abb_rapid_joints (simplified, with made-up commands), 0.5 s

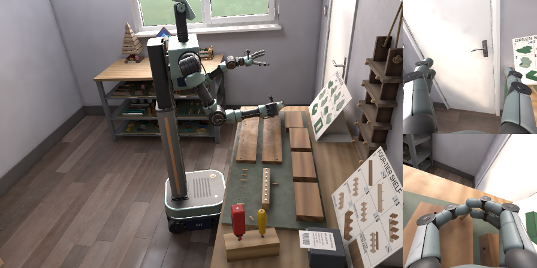R joints 16 -1 79 64 -69 -14, 595 -35 865, 38 85 -37, 88 -20 44, 0, tips 0 -9 129, 12 2 129, -12 7 131. L joints -5 14 128 0 -32 91, 588 269 1088, 100 -3 1, -2 -97 -24, 126, tips 0 75 145, 12 -74 147, -12 -74 147. Torso joints 707. Base. Camera 74 -1826 1784, 1 86 -51, 99 -7 -10
T_ROB_R: MoveAbsJ [16.0,-0.5,78.8,64.1,-69.4,-14.1], v10, fine, tool0;
T_ROB_R: g_MoveTo 0.0;
T_ROB_R: Set_thumb [0.0,-8.9,129.4];
T_ROB_R: Set_index [11.5,2.0,129.0];
T_ROB_R: Set_middle [-11.5,6.9,130.9];
T_ROB_L: MoveAbsJ [-5.3,14.5,128.2,-0.2,-31.9,90.7], v10, fine, tool0;
T_ROB_L: g_MoveTo 126.1;
T_ROB_L: Set_thumb [0.0,75.1,145.4];
T_ROB_L: Set_index [11.5,-74.1,146.5];
T_ROB_L: Set_middle [-11.5,-74.1,146.5];
Set_torso [707.4];
Set_base [0.0,0.0,0.0];

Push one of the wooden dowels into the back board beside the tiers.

T_ROB_R: MoveAbsJ [16.1,-0.6,77.6,64.3,-69.0,-15.0], v20, fine, tool0;
T_ROB_R: Set_thumb [0.0,-4.2,126.5];
T_ROB_R: Set_index [11.5,1.4,128.6];
T_ROB_R: Set_middle [-11.5,0.9,127.1];
Set_base [0.0,-0.1,0.0];
